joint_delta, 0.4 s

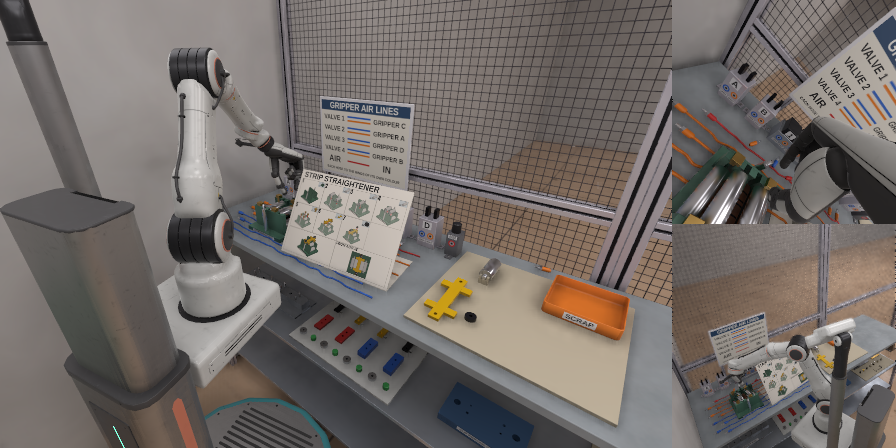R joints -25 19 103 -61 52 54, 652 151 158, -6 -19 -98, 96 -29 0, 20, tips 22 37 176, 22 96 178, 9 62 105, -14 57 94, -30 55 84. Torso joints 571. Base. Camera -408 -561 640, 80 39 -45, 43 -90 -2

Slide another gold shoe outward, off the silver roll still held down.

R501514513469501519499t500500500i500499499m500500500r500500500l500500500 B500500500
